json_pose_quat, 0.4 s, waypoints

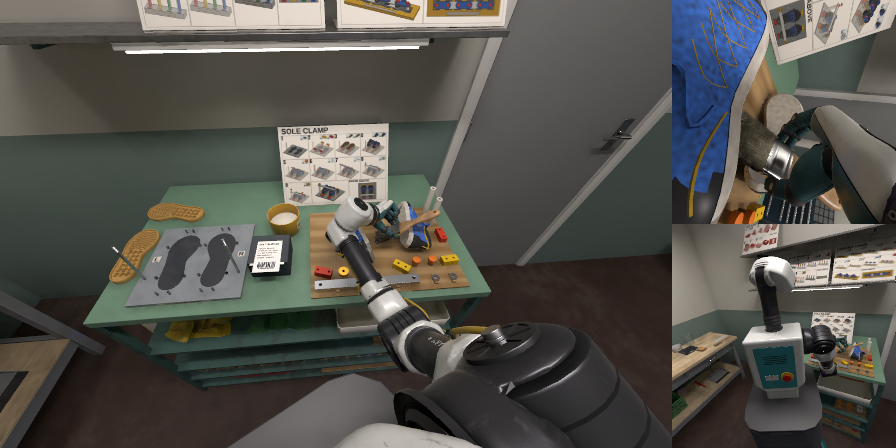R 447 -484 92, -45 -57 -69, 79 -62 0, 45, tips 16 16 124, 24 76 125, 7 76 126, -10 43 56, -22 41 51. Base. Head -30 45. Camera 65 -45 670, 61 -35 -71, -50 -87 0
{"arm": {"position": [0.447, -0.484, 0.092], "rotation": [0.174, 0.826, 0.401, -0.357], "gripper": 0.045, "thumb": [0.016, 0.016, 0.124], "index": [0.024, 0.076, 0.125], "middle": [0.007, 0.076, 0.126], "ring": [-0.010, 0.043, 0.056], "little": [-0.022, 0.041, 0.051]}, "base": [0.000, 0.000, 0.000], "head": [-0.524, 0.785]}

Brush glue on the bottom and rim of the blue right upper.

{"arm": {"position": [0.451, -0.466, 0.087], "rotation": [0.174, 0.825, 0.402, -0.357], "gripper": 0.030, "thumb": [0.018, 0.047, 0.116], "index": [0.023, 0.061, 0.122], "middle": [0.006, 0.060, 0.121]}, "head": [-0.522, 0.784]}
